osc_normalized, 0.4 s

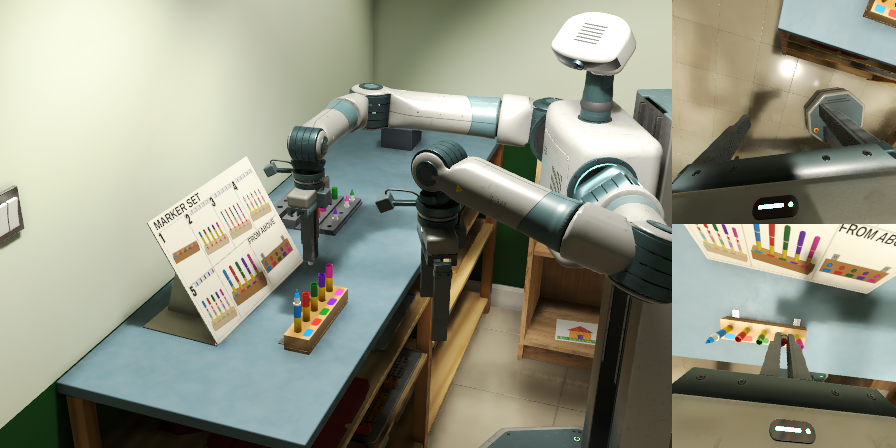R 645 -23 948, -1 0 -100, -40 -92 1, 11. L 446 453 1082, 0 0 -100, 0 -100 0, 128. Base. Camera 655 1699 1836, -3 -90 -43, -100 4 0

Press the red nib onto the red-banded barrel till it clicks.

[0.063, 0.468, -0.017, 0.000, 0.000, 0.000, 1.00, 0.000, 0.000, 0.000, 0.000, 0.000, 0.000, -1.00, 0.000, 0.000, 0.000]
